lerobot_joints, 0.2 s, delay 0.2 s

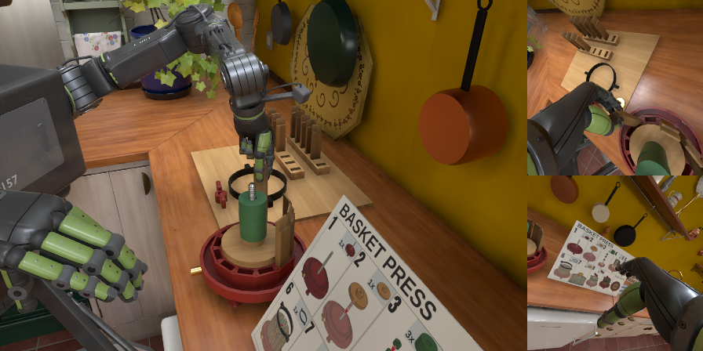R joints 118 76 -88 117 -94 61 -153, 478 -280 1223, 31 11 -94, 89 32 33, 96, tips 15 -12 123, 21 106 124, 4 106 125, -13 107 122, -28 104 102. L joints 117 32 -112 92 101 -99 149, 499 191 1085, 5 -30 -95, 8 -95 30, 7, tips 16 -34 124, 24 -57 125, 5 -56 126, -10 -43 56, -22 -42 51. Torso joints 452. Base. Camera 730 -478 1502, -28 81 -51, 95 32 -1
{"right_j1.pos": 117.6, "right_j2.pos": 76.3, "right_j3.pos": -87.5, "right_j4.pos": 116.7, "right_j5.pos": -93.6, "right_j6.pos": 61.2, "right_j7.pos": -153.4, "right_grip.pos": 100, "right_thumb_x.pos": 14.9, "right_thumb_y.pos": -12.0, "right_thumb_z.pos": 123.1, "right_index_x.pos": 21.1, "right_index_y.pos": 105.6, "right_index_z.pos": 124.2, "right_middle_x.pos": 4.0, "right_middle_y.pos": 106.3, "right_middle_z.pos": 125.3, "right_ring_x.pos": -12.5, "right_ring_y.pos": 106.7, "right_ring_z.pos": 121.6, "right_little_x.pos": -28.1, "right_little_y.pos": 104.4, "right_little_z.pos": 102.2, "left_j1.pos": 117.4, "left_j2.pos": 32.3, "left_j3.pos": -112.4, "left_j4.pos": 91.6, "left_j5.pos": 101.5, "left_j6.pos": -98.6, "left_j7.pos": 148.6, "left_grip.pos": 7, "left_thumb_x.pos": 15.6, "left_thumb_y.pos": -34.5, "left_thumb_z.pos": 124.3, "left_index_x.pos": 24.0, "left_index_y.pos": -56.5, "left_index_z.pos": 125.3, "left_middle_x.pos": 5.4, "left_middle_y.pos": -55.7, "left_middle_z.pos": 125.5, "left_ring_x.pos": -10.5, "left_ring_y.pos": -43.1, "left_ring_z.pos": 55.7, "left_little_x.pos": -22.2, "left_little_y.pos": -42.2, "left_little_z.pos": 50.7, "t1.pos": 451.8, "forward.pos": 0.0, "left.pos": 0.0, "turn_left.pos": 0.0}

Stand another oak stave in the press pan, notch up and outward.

{"right_j1.pos": 117.6, "right_j2.pos": 76.3, "right_j3.pos": -87.5, "right_j4.pos": 116.8, "right_j5.pos": -93.5, "right_j6.pos": 61.2, "right_j7.pos": -153.4, "right_grip.pos": 100, "right_thumb_x.pos": 14.9, "right_thumb_y.pos": -12.0, "right_thumb_z.pos": 123.1, "right_index_x.pos": 21.1, "right_index_y.pos": 105.6, "right_index_z.pos": 124.2, "right_middle_x.pos": 3.9, "right_middle_y.pos": 106.3, "right_middle_z.pos": 125.3, "right_ring_x.pos": -12.6, "right_ring_y.pos": 106.7, "right_ring_z.pos": 121.6, "right_little_x.pos": -28.2, "right_little_y.pos": 104.3, "right_little_z.pos": 102.2, "left_j1.pos": 117.0, "left_j2.pos": 30.0, "left_j3.pos": -113.0, "left_j4.pos": 89.0, "left_j5.pos": 101.2, "left_j6.pos": -100.6, "left_j7.pos": 147.0, "left_grip.pos": 0, "left_thumb_x.pos": 17.0, "left_thumb_y.pos": -54.8, "left_thumb_z.pos": 116.8, "left_index_x.pos": 21.8, "left_index_y.pos": -47.8, "left_index_z.pos": 121.9, "left_middle_x.pos": 5.5, "left_middle_y.pos": -45.5, "left_middle_z.pos": 120.4, "left_ring_x.pos": -10.2, "left_ring_y.pos": -42.5, "left_ring_z.pos": 56.0, "left_little_x.pos": -21.7, "left_little_y.pos": -41.8, "left_little_z.pos": 51.0, "t1.pos": 451.8, "forward.pos": 0.0, "left.pos": 0.1, "turn_left.pos": 0.0}
